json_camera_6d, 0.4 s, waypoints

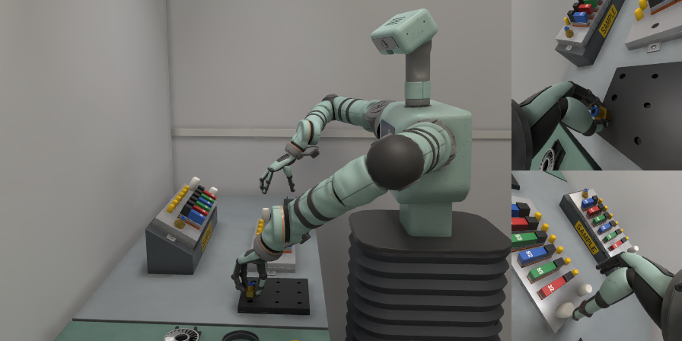R 72 60 1572, 1 97 23, -98 5 -19, 79, tips 12 -6 104, 17 85 105, 3 85 106. L -9 266 1116, 1 97 23, 82 12 -56, 19, tips 11 -24 104, 19 -55 105, 4 -56 105. Base. Camera 549, 0 -97 -22
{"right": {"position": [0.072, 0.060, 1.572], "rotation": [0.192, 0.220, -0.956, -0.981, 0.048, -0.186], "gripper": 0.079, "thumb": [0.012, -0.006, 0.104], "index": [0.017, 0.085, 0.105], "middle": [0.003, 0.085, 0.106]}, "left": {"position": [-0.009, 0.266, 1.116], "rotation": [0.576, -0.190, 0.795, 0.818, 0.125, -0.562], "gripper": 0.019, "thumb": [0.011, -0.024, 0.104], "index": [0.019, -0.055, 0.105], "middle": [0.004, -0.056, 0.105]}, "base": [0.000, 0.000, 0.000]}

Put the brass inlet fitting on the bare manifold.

{"right": {"position": [0.072, 0.060, 1.572], "rotation": [0.192, 0.220, -0.957, -0.981, 0.049, -0.186], "gripper": 0.079, "thumb": [0.012, -0.007, 0.105], "index": [0.017, 0.085, 0.106], "middle": [0.003, 0.086, 0.106]}, "left": {"position": [0.011, 0.237, 1.188], "rotation": [0.614, -0.184, 0.768, 0.789, 0.132, -0.600], "gripper": 0.004, "thumb": [0.014, -0.038, 0.100], "index": [0.017, -0.045, 0.102], "middle": [0.004, -0.051, 0.104]}, "base": [0.000, 0.000, 0.000]}
